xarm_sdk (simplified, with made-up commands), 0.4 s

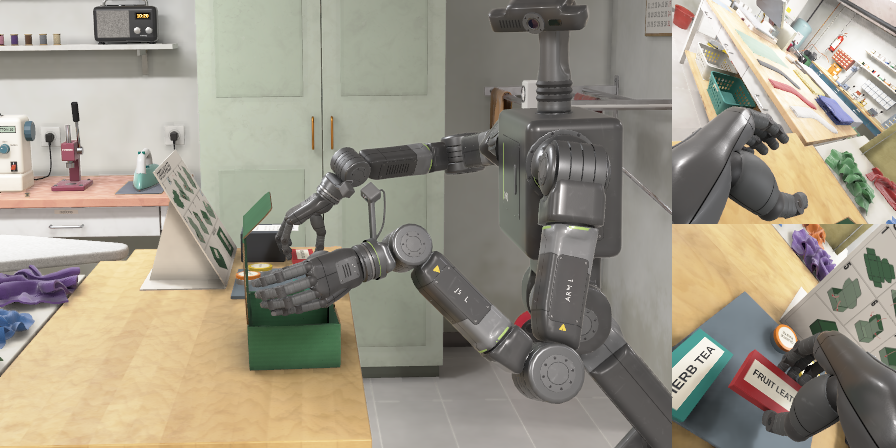R 464 -401 73, 4 -10 -99, 100 8 3, 46, tips 15 15 125, 21 76 126, 4 76 125, -13 74 121, -28 73 109. L 515 336 191, 92 -28 -27, -29 -96 0, 62, tips 15 -9 124, 21 -85 125, 4 -86 125, -13 -86 122, -27 -88 110. Base. Camera 468 1941 581, -3 -98 -19, -100 4 -1
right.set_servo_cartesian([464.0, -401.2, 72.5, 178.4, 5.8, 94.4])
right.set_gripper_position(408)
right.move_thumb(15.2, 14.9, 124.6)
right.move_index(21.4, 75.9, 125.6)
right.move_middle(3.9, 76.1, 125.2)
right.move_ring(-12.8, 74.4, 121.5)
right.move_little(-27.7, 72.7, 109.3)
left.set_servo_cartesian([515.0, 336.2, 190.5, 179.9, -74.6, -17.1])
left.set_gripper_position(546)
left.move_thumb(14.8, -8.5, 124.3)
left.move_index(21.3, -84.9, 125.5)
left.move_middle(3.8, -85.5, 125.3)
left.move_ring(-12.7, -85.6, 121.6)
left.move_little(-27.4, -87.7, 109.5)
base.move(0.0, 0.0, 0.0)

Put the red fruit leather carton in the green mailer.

right.set_servo_cartesian([470.0, -306.3, 90.5, 178.4, 5.8, 94.4])
right.set_gripper_position(277)
right.move_thumb(14.7, 22.2, 124.0)
right.move_index(21.3, 72.8, 124.6)
right.move_middle(3.9, 74.0, 124.5)
right.move_ring(-12.7, 72.5, 121.1)
right.move_little(-27.7, 72.6, 109.3)
left.set_servo_cartesian([514.7, 336.5, 190.6, 179.8, -74.6, -16.9])
left.set_gripper_position(549)
left.move_index(21.2, -84.5, 125.5)
left.move_middle(3.9, -84.8, 125.3)
left.move_ring(-12.6, -85.6, 121.6)
left.move_little(-27.4, -87.1, 109.6)
base.move(0.0, 0.1, 0.0)
